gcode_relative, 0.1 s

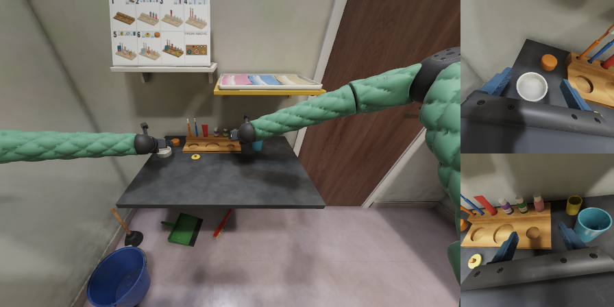R 883 -39 115, 83 17 -53, 20 -98 0, 80. L 863 377 83, 86 7 -50, 9 -100 0, 99. Base. Head 0 34. Camera 150 3 515, 82 0 -57, 0 -100 0

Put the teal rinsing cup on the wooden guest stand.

T1 G91 G1 X1.6 Y-17.9 Z-3.1 A0.0 B1.0 C-0.4 S83.0
